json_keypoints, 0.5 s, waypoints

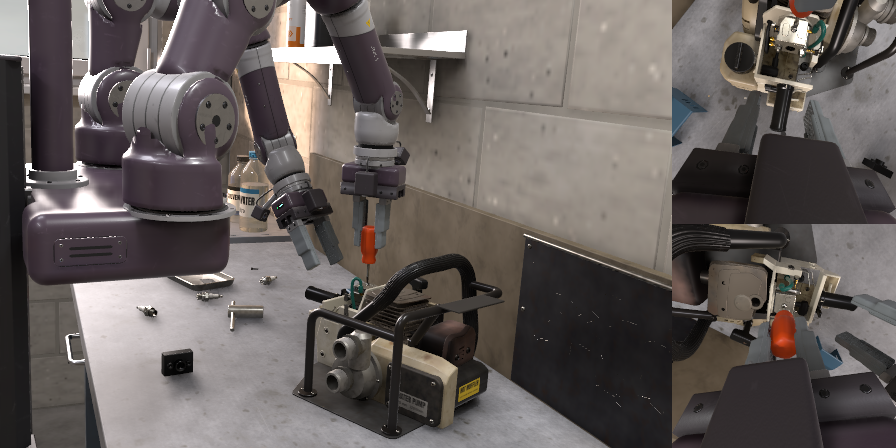R 430 6 1126, 1 0 -100, -67 75 -1, 25. L 392 98 1073, 22 -53 -82, -92 -38 0, 50. Base. Camera -171 -1049 1394, 44 87 -20, 89 -44 5
{"right": {"points": [429.8, 6.1, 1246.4, 445.5, -11.1, 1126.5, 415.3, 22.7, 1126.3]}, "left": {"points": [365.3, 161.5, 1170.8, 359.6, 84.4, 1072.5, 424.2, 111.1, 1072.7]}, "base": [0.0, 0.0, 0.000]}

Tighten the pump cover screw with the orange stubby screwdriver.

{"right": {"points": [429.4, 6.3, 1249.1, 440.1, 6.9, 1129.1, 420.1, 5.7, 1129.0]}, "left": {"points": [365.0, 161.5, 1171.0, 359.3, 84.5, 1072.7, 423.9, 111.2, 1073.0]}, "base": [0.1, -0.2, 0.000]}
